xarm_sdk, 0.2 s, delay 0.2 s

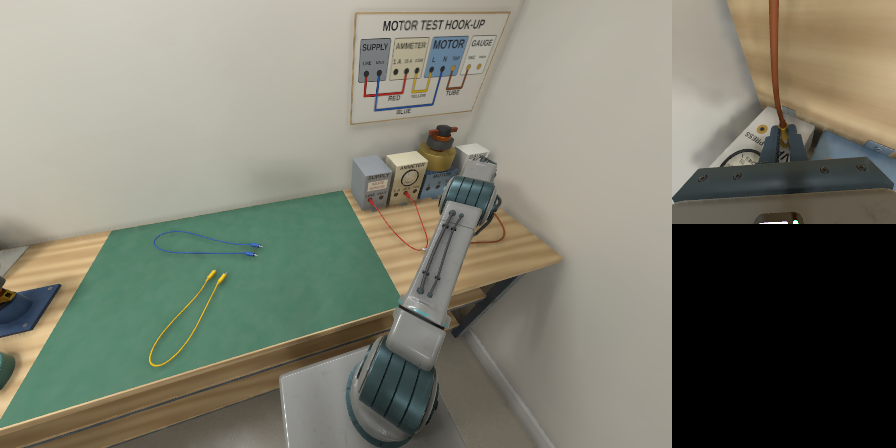R 609 -639 62, 49 -49 -72, 0 82 -57, 12. Base. Camera 1 127 609, 69 -21 -69, -29 -96 0
arm.set_servo_cartesian([608.8, -639.5, 62.2, -141.6, 24.0, -162.3])
arm.set_gripper_position(91)
base.move(0.0, 0.0, 0.0)

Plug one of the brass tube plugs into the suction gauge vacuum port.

arm.set_servo_cartesian([621.3, -639.6, 61.9, -141.4, 24.2, -162.4])
arm.set_gripper_position(0)
base.move(0.1, 0.0, 0.0)
